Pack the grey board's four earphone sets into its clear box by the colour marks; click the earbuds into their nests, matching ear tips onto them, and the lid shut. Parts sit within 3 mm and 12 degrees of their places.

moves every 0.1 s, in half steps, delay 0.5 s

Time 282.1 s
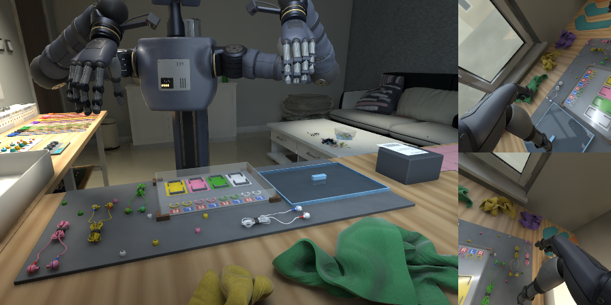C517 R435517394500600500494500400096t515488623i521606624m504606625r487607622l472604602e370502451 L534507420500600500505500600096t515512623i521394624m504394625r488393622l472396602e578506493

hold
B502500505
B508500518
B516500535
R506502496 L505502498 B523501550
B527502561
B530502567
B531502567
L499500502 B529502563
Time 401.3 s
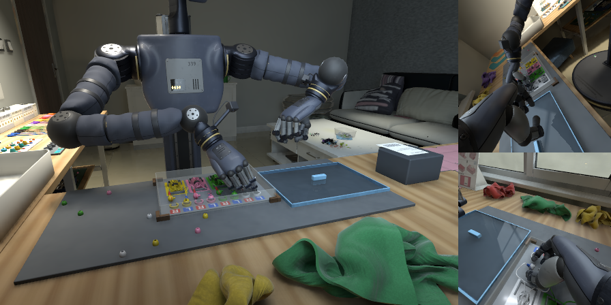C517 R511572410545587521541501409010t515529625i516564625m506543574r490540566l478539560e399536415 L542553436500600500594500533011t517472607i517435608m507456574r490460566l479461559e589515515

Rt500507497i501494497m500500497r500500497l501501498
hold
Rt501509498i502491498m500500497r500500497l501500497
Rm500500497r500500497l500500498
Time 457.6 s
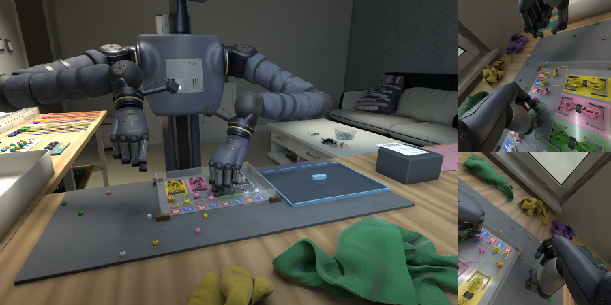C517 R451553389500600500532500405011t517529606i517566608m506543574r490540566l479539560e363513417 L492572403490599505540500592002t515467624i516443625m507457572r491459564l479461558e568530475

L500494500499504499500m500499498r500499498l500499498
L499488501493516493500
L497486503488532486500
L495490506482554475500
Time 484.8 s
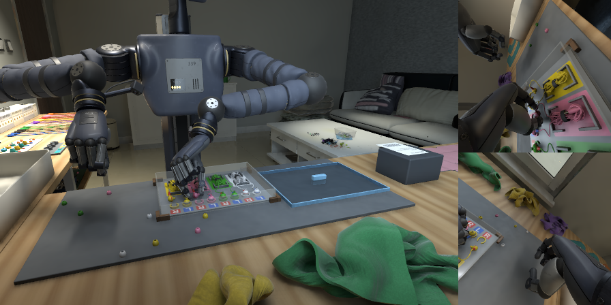C517 R432553383500600500532500405011t517529606i517566608m506543574r490540566l479539560e346509428 L477572400528588462580500560006t515469625i515438626m507456566r490459558l479460553e558517459

L503448500512486514500m500501504r500499503e504468496
L508464497524470527500r500500502l500500502
L514482497537456540500m500500502r500500502
L515494498540448551500m499500502l500500501
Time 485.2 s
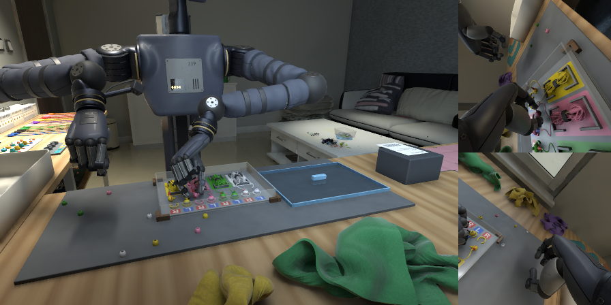C517 R432553383500600500532500405011t517529606i517566608m506543574r490540566l479539560e346509428 L477571400528588462580500559009t515470625i515436626m507456568r490459560l478460555e558516459

L515498498536448555500m499499502r500500502l501500501
L517502499531448555500l501501502
L518502501528452553500l501500501
L514502502519462542500l500501501
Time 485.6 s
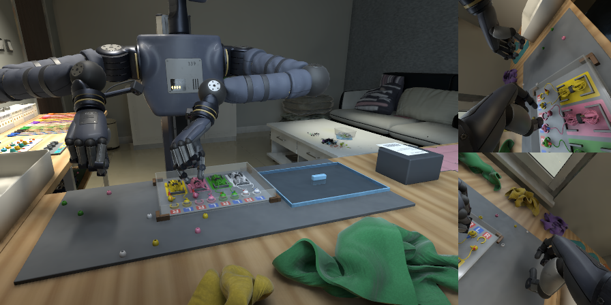C517 R432553383500600500532500405011t517529606i517566608m506543574r490540566l479539560e346509428 L478561400522594474573502569009t515471625i515435626m507457572r490459564l478460557e560511459

L510500501511474529500e515518525
L503500500506486514500
L500500500502496504500
hold
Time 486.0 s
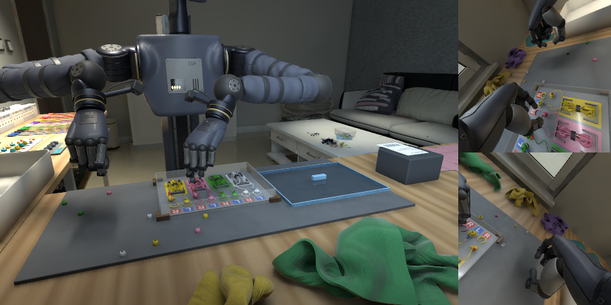C517 R432553383500600500532500405011t517529606i517566608m506543574r490540566l479539560e346509428 L480561401487599503540503591010t515471625i515435626m506457574r490459566l479460559e564518465

hold
hold
hold
hold
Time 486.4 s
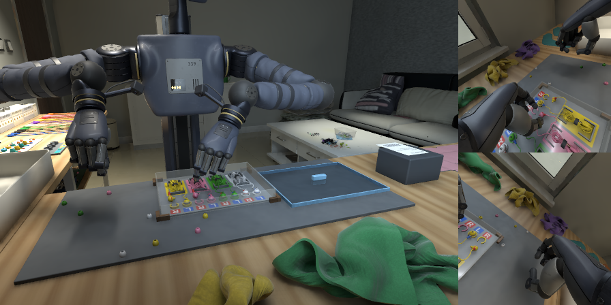C517 R432553383500600500532500405011t517529606i517566608m506543574r490540566l479539560e346509428 L481561401463593508520500598010t515471625i515435626m506456574r490459566l478461560e568523471

L493514490
L487526482
L488536486
L494538495
L499536499
L500532500
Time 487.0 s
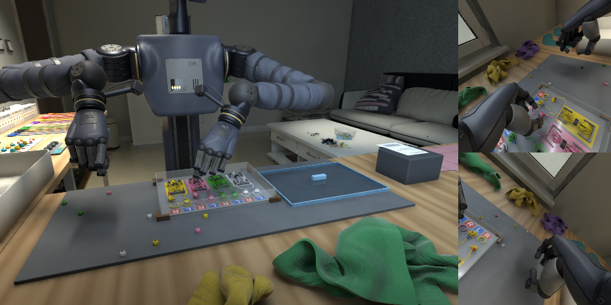C517 R432553383500600500532500405011t517529606i517566608m506543574r490540566l479539560e346509428 L481561401463593507520500598010t515471625i515435626m506456574r490459566l478461560e568523471

L500520500
hold
hold
Lt500495500i500505500
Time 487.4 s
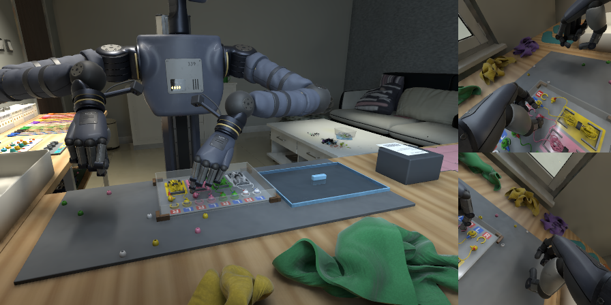C517 R432553383500600500532500405011t517529606i517566608m506543574r490540566l479539560e346509428 L479568399463593508520500598010t515471625i515435626m506456574r490459566l478461560e565527470

Li500506500
Lt500495500i500507500
Lt500495500i501507500
Lt500499499i501503499
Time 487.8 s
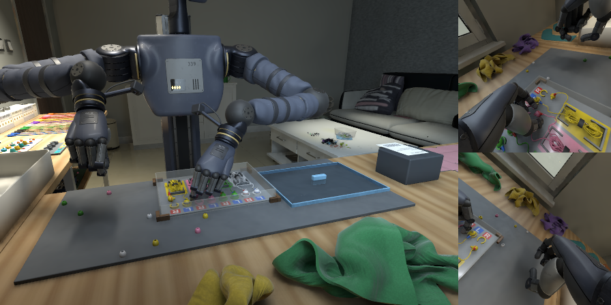C517 R432553383500600500532500405011t517529606i517566608m506543574r490540566l479539560e346509428 L479572399463593507520500598010t515471625i515435626m506456574r490459566l478461560e564529470

Lt500494498i501506498m500500499r500500499l501500499
Lt501493497i501507497m501500497r500500497l501500497
Lt500494498i500505498
Lm500500497r500500497l500500497
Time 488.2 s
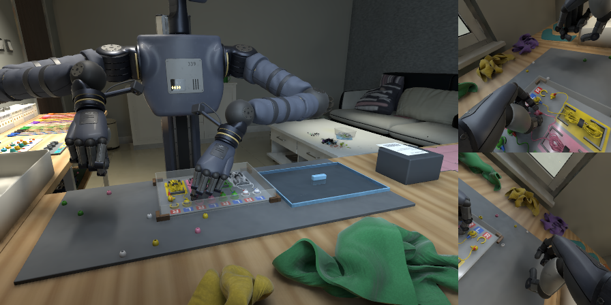C517 R432553383500600500532500405011t517529606i517566608m506543574r490540566l479539560e346509428 L479572399463593507520500598003t515467625i515440626m506456574r490459566l478461560e564529470

Lm500500497r500500497l500499498
Lt501495499i501505499m500500497
hold
L500496500
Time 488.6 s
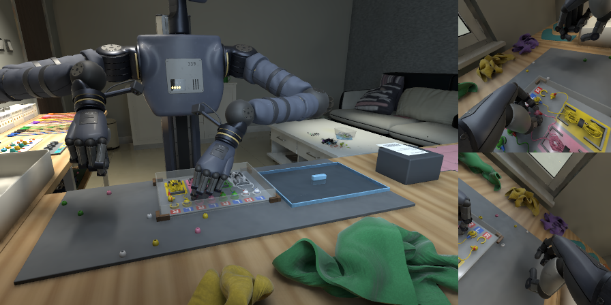C517 R432553383500600500532500405011t517529606i517566608m506543574r490540566l479539560e346509428 L479572399463593507520500598002t515466624i516442626m506456572r490459564l479461558e564529470

L500494500500502497500
L499488499497512486500
L494486497493524472500
L491486495487540452500
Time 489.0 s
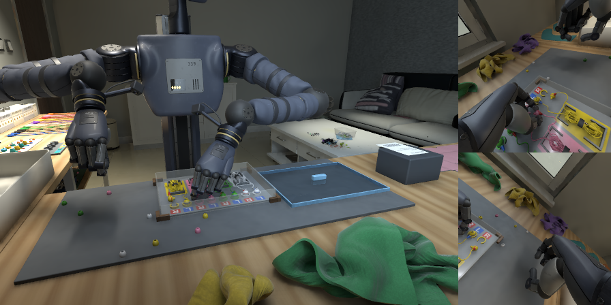C517 R432553383500600500532500405011t517529606i517566608m506543574r490540566l479539560e346509428 L479572399463593507520500598002t515466624i516442626m507456569r491459561l479460555e564529470

L491490492480552436500e464436442
L494494489472556430500e460440446
L498500487466554436500e466452460
L501504490470542450500
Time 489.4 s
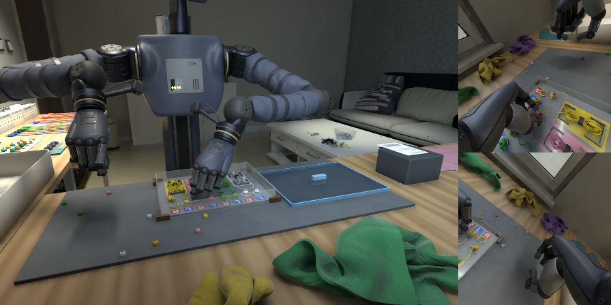C517 R433553383500600500532500405011t517529606i517566608m506543574r490540566l479539560e346509428 L479570398470595508526500597002t515466624i516442626m507456569r491459561l479460555e564527469

L502502491476530467500
L501502496488516484500
hold
hold
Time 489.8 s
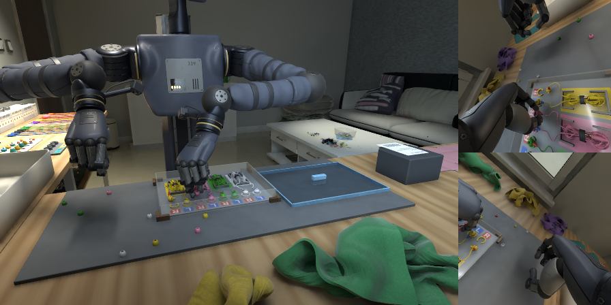C517 R432553383500600500532500405011t517529606i517566608m506543574r490540566l479539560e346509428 L479569396516598494559495581002t515466624i516442626m507456569r491459561l479460555e557516458

hold
hold
hold
hold
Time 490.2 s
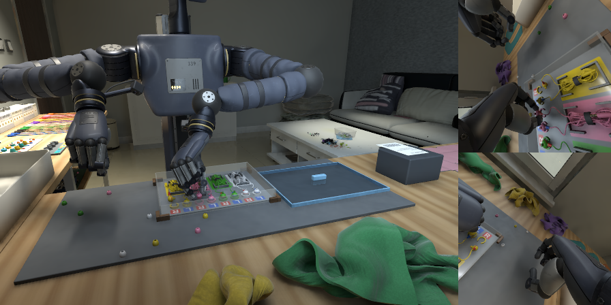C517 R432553383500600500532500405011t517529606i517566608m506543574r490540566l479539560e346509428 L480569394534591475572492569002t515466624i516442626m507456569r491459561l479460555e554511455

L501504501491496498500
L500508503484492496500
L499512504487492496500
L499510501491494498500
L499508501496498499500
hold
Lt502494499i500504499r499499499
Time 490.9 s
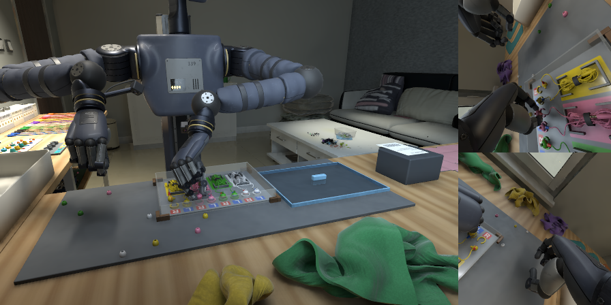C517 R432553383500600500532500405011t517529606i517566608m506543574r490540566l479539560e346509428 L480570394535590473570494571002t515466624i516442626m507456569r491459561l479460555e554512455

hold
Lt501495499i500503499
Lt500499499i500501499r501500500
Lt499501500i500499500r501501501
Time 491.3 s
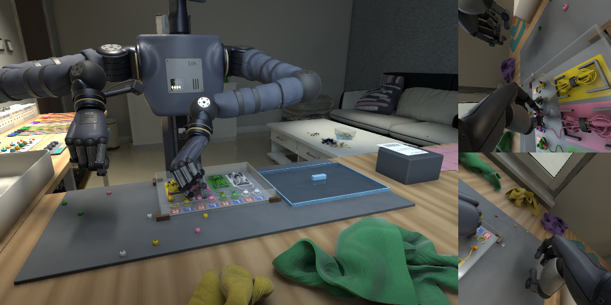C517 R432553383500600500532500405011t517529606i517566608m506543574r490540566l479539560e346509428 L480571394537587469568498574002t515467624i516442626m507456568r491459561l479460555e553515455

Lt500502500i500498500
Lt500503500i500496500
Lt500503500
hold
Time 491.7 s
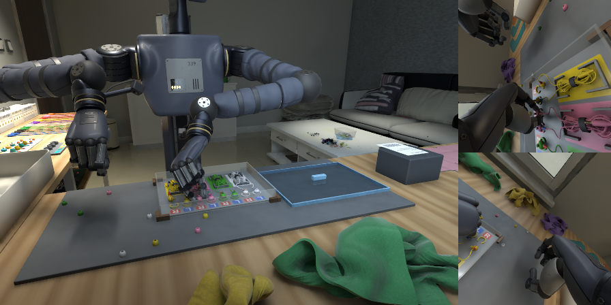C517 R432553383500600500532500405011t517529606i517566608m506543574r490540566l479539560e346509428 L480571394537587469568498574002t516466625i516442626m507456568r490459560l479460555e553515455

Li499495501
Lt500499500i499494501
L499502499i499493502
Li499492502
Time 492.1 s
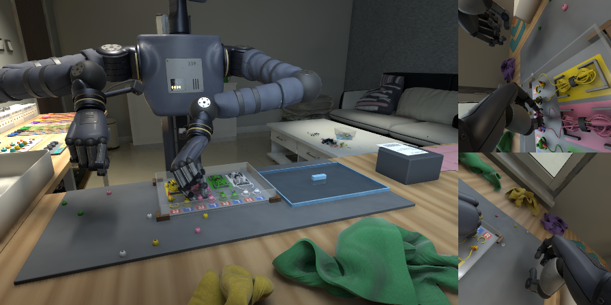C517 R432553383500600500532500405011t517529606i517566608m506543574r490540566l479539560e346509428 L480571394537587469568498574006t515470625i516442625m507456568r491460561l479460555e553515455

hold
Li499494501
Li499494501
Li499494501
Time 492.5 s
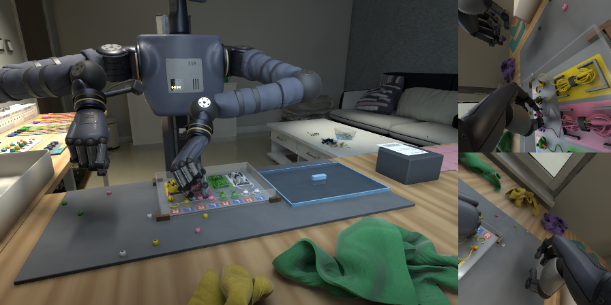C517 R432553383500600500532500405011t517529606i517566608m506543574r490540566l479539560e346509428 L480571394537587469568498574006t515470625i516441625m507456568r491460561l479460555e553515455

hold
R488500495 L499494499t500502500i499490500m500500502r500500501l500500501
R470500488 L499476499r499500502l500500502
R457500488 L496458499503496503500i500494499m500500502l500501502
